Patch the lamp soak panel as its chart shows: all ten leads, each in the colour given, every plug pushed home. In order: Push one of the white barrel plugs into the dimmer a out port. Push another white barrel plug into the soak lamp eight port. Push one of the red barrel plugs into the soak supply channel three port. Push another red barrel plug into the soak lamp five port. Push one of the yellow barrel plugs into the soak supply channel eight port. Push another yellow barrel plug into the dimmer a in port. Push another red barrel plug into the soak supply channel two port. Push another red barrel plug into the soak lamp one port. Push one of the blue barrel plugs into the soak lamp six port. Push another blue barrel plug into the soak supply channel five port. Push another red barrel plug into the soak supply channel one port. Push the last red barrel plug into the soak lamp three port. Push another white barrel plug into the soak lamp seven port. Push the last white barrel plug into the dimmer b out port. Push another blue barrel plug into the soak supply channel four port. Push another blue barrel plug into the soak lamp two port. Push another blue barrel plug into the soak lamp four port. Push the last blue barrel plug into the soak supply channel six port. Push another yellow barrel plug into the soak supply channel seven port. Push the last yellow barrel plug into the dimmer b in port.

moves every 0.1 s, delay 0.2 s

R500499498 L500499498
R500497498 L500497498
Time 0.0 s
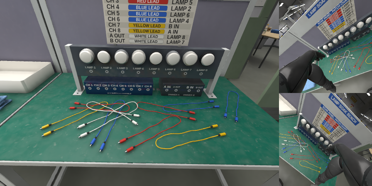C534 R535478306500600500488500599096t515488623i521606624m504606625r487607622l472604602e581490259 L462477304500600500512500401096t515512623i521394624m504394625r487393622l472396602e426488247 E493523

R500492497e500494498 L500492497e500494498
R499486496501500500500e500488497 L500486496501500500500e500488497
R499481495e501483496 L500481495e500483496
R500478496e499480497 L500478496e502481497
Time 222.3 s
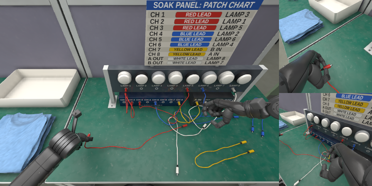C547 R568616316453586480470506595013t517527606i517567608m506543574r490540566l479539560e635572234 L436654313543585531590463477001t518465606i519444608m507454562r489456555l477458550e394620230 E500547

L443504497499486493500e481478478
L466504508499487490500
L495503520499490486500t500492496i502509494r500500501
L525501530499494486500t500491496i502510494
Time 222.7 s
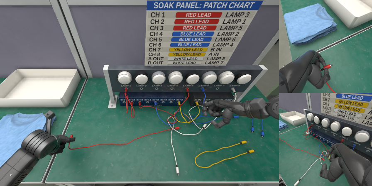C547 R568616316453586480470506595013t517527606i517567608m506543574r490540566l479539560e635572234 L415656312544581538589454494001t519465606i519444608m507454562r489456555l477458550e386612221 E500547

L542501533499498487500t500492496i502509494
L551501535500500489500
L551502533500500490500t501491496e530520537
L552503533500500491500t501492496e531517537
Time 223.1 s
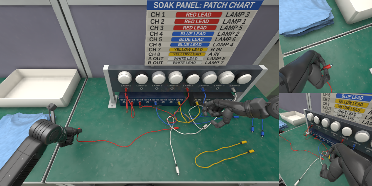C547 R568616316454586480470506595013t517527606i517567608m506543574r490540566l479539560e635572234 L426656324557572541578438500001t518465606i519444608m507454562r490456556l477458550e392618229 E500547

L551503531500500491500t501491495
L552504531500500492500t501489494i502511493
L552505532500500493500t501487493i503513491m500501501
L550507533500500494500t502485492i502515490
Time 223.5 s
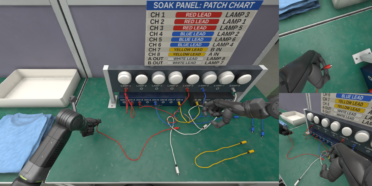C547 R568616316454586480470506595013t517527606i517567608m506543574r490540566l479539560e635572234 L448657337566564541570428500001t518465606i519444608m507454562r490456556l477458550e405626244 E500547

L547508534501500495500t503483490i501516489
L540510533501500496500t503481489i503518488
L531511531500500497500e525496528
L520511526500500498500e516494523
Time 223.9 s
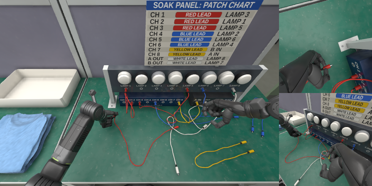C547 R568616316453586480470506595013t517527606i517567608m506543574r490540566l479539560e635572234 L466660349570559540564423500000t518465606i519444607m507455563r490456556l477458550e421629258 E500547

L511509520e507493518
L504505510e502496510
L500501503e499498504
Lt502483491i503516490m500499499r500500499
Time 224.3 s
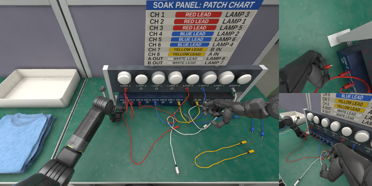C547 R568616316453586480470506595013t517527606i517567608m506543574r490540566l479539560e635572234 L477664360572557540562421500000t518465606i519444608m507455563r490456556l477458550e429627267 E500547

Lt501488494i502512493l501499500
Lt501490496i502510495
Li502510495
Lt501490495
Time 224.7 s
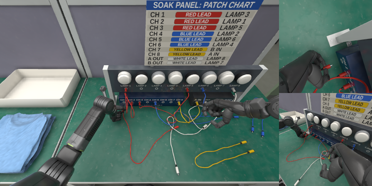C547 R568616316453586480470506595013t517527606i517567608m506543574r490540566l479539560e635572234 L477664361572556540562421500000t518465606i519444608m507455562r490456555l478458550e428626269 E500547

L498500499
hold
hold
hold
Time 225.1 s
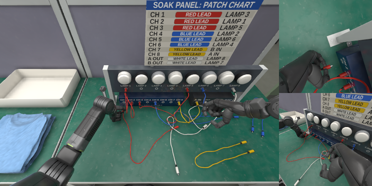C547 R568616316453586480470506595013t517527606i517567608m506543574r490540566l479539560e635572234 L476665360572557540562422500001t517465606i519444608m507454562r490456555l478458550e428626268 E500547

L499498509497499499500e499493513
L499498517494498500500e499486525
L498498518t502488494i502511493l500501501e501486524
L498499513498499500500t502489495i502510494e503491515
L499499508
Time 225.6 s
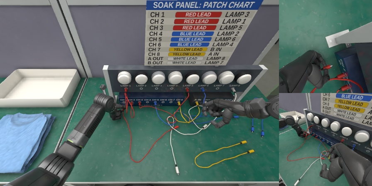C547 R568616316453586480470506595013t517527606i517567608m506543574r490540566l479539560e635572234 L476664363572557540561421502001t517465606i519444608m507454562r490456555l478458550e428624273 E500547

L499499505
L499499502
hold
L499499500
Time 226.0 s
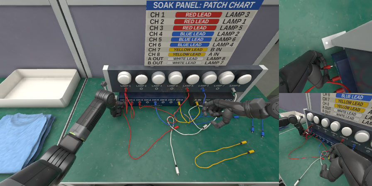C547 R568617316453586480470506595013t517527606i517567608m506543574r490540566l479539560e635572234 L476664368571558539562421505001t517465607i521445608m507454562r490456555l478458551e429621277 E500547

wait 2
L500500501
L500501502
L500501503
L499499502
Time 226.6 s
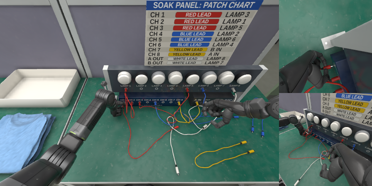C547 R568616316453586480470506595013t517527606i517567608m506543574r490540566l479539560e635572234 L476665369571559539562421506001t517465607i521445608m507454562r490456555l478458551e429621278 E500547

L499497503
L499496503501499500500
L499495504t503488494i500511494m500501501
L499495504501499500500t503486492i500513492
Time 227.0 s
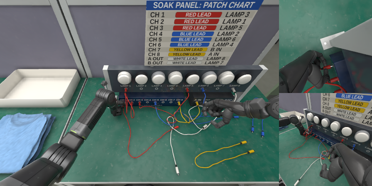C547 R568616316453586480470506595013t517527606i517567608m506543574r490540566l479539560e635572234 L476665370571559539562421506001t517465607i521444608m507454562r490456555l478458551e430621279 E500547

Lt503485491i498516489
Lt504483490i498518487
Lt505482489i502519486
Lt506480487i504520485
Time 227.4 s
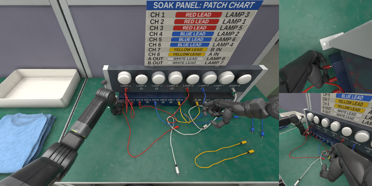C547 R568616316453586480470506595013t517527606i517567608m506543574r490540566l479539560e635572234 L476664371571559540562422506000t516464606i520444609m507455563r490456555l478458551e430620279 E500547

hold
hold
L499500502501500500500
L499500504
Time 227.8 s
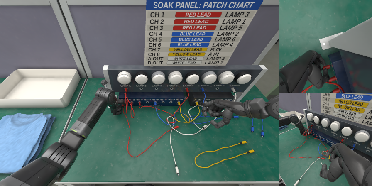C547 R568616316453586480470506595013t517527606i517567608m506543574r490540566l479539560e635572234 L476664371571558540562422506000t517464606i518444609m507455563r490456555l478458551e430620279 E500547

L499500505
L499499507
L499499508
L498499509
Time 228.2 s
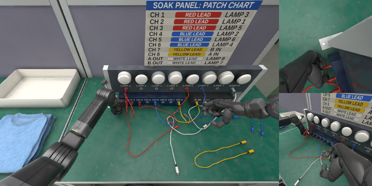C547 R568616316453586480470506595013t517527606i517567608m506543574r490540566l479539560e635572234 L476664372571558540562422505000t517464606i518444608m507455563r490456555l478458551e430620280 E500547

L498498510
L498498511
hold
hold
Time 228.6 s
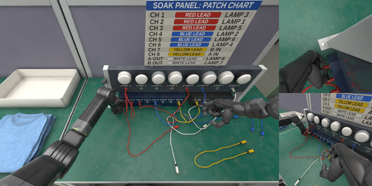C547 R568616316453586480470505595013t517527606i517567608m506543574r490540566l479539560e635572235 L476664374571558540562422505000t516464606i518444608m507455563r490456555l478458551e431619282 E500547

L499499503t505484492i504516490
L499499499t502495497i501506497
L499499499t500501500i500500501
L498499498i500499500
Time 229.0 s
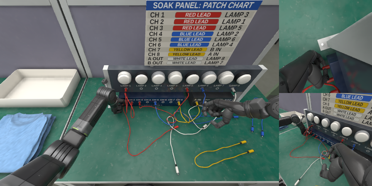C547 R568616316453586480470506595013t517527606i517567608m506543574r490540566l479539560e635572234 L476664373570558541562422505000t516464606i518444608m507455563r490456555l478458551e431619282 E500547

L494495491t500502500i500498499
L489490481500501501500t500503500i500498499
L484481470500502503500t500506501i499494499m500500502r500501501l500501501
L481473463500504506500t501507501i499492500m500501506r500503503e472505481
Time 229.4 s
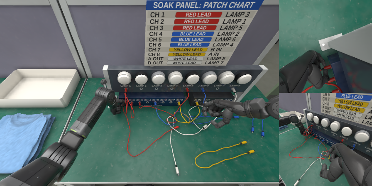C547 R568617316453586480470506595013t517527606i517567608m506543574r490540566l479539560e635572233 L475663370570558541562422505003t516467606i518442608m507455563r490456555l478458551e430620279 E500547

L487464460500509510500t501503500r500502506l501502505e472500487
L495458458501515514500m500500506r500501504l501501504e476495495
L506458460502520516500t501500500m500500505r500501506e484492503
L515462465503521517500m499500505r500501505l501500502e492490510
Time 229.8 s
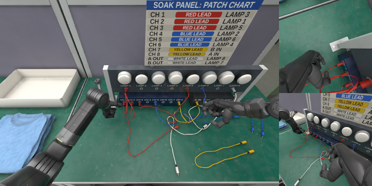C547 R568616316453586480470506595013t517527606i517567608m506543574r490540566l479539560e635572234 L469651356567565535570429498013t516473607i517434608m507456569r490459560l478460554e420622272 E500547

L527471472504522517500
L537479477505523516500r500500502l500500502
L545490483506523515500l500500502
L548496488508522515500
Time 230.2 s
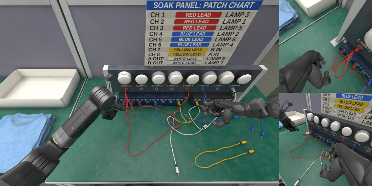C547 R568616316453586480470506595013t517527606i517567608m506543574r490540566l479539560e635572234 L477638342558579521581448473013t517473607i517433608m506456574r490460565l479461557e416619275 E500547

L545501491510522514500l501500502e522493518
L538505492511522513500e515493514
L528508493512522512500e506495509
L521510494513522510500e500496505
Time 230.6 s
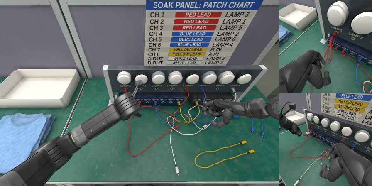C547 R568617316453586480470506595013t517527606i517567608m506543574r490540566l479539560e635572234 L495637336545588514576471442013t517473607i517433608m506456574r490460566l479461559e425617283 E500547

L514512495514522509500
L509513496513520508500
L504509498508513505500
L501503499
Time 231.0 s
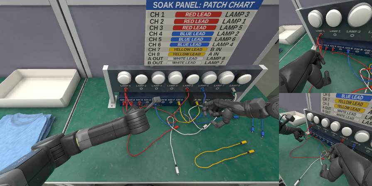C547 R568616316453586480469506595013t517527606i517567608m506543574r490540566l479539560e635572234 L503642334536591519557494418013t517473607i517433608m506456574r490460566l479461560e426615285 E500547

L499500500501501500500
hold
L499499500
hold
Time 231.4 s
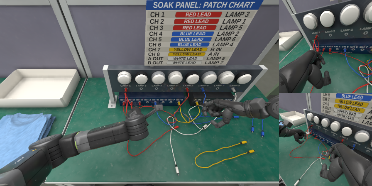C547 R568616316453586480470506595013t517527606i517567608m506543574r490540566l479539560e635572234 L504644334535591521550500413013t517473607i517433608m506456574r490460566l479461560e424614285 E500547

hold
hold
L499499500
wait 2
L499499500 B498496500
B490487500
B481474501
B473463501
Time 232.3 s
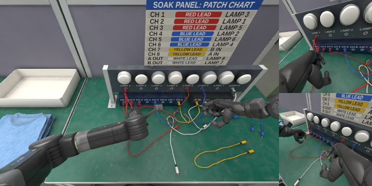C547 R568616316454586480470506595013t517527606i517567608m506543574r490540566l479539560e635572234 L504644334535591520550500414013t517473607i517433608m506456574r490460566l479461560e424614285 E500547

B471458501
L504498498500500500500 B471460501
B478470501
B489484501
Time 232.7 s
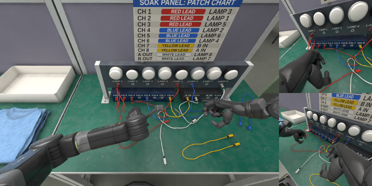C547 R568616316453586480470506595013t517527606i517567608m506543574r490540566l479539560e633572235 L504643334535591521550500413013t517473607i517433608m506456574r490460566l479461560e422614287 E500547

hold
hold
hold
L503499498
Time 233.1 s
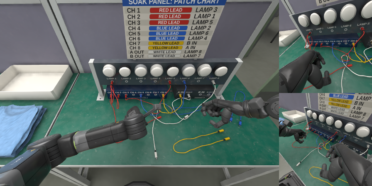C547 R567616316453586480470505595013t517527606i517567608m506543574r490540566l479539560e634572235 L502643335535591521550500414013t517473607i517433608m506456574r490460566l479461560e421614286 E500547

hold
hold
hold
hold
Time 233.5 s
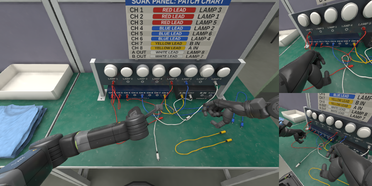C547 R568616316453586480470506595013t517527606i517567608m506543574r490540566l479539560e635572234 L504643334535591520550500414013t517473607i517433608m506456574r490460566l479461560e424614285 E500547

hold
hold
L501508500t500499499i500501499
L503517500t500496498i500504498m500500499r500500499l500500499
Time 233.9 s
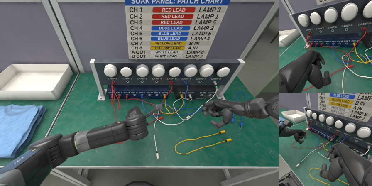C547 R568616316453586480470506595013t517527606i517567608m506543574r490540566l479539560e635572234 L504643334535591520550500414013t517473607i517433608m506456574r490460566l479461560e424614285 E500547

L503527499t500498500i500502500m501500500r500499500l500501500
L502532500t500497499i500503499r500500499l500500499
L501533500t501494499i501506498m500500497r500500497l500500498e503506493
L500530500t500501500i500501500m500500501r500500501l501500500
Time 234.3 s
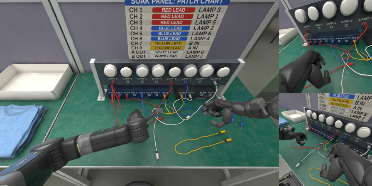C547 R568616316453586480470506595013t517527606i517567608m506543574r490540566l479539560e635572234 L505652335535591520550500414010t517470606i518435607m506457574r490460566l479461559e424616283 E500547

L500524500t500502501i499498501r500500501
L499519499m500500502r500500502l500500502
L499510500i500498501
hold
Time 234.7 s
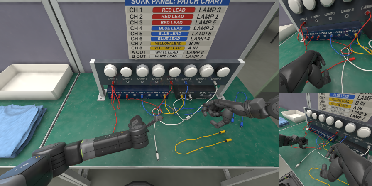C547 R568616316453586480470506595013t517527606i517567608m506543574r490540566l479539560e635572234 L506663335535591520550500414008t517470606i518437607m507457574r490460566l479461559e425619280 E500547

hold
hold
L497509503
L496517506
L496520506
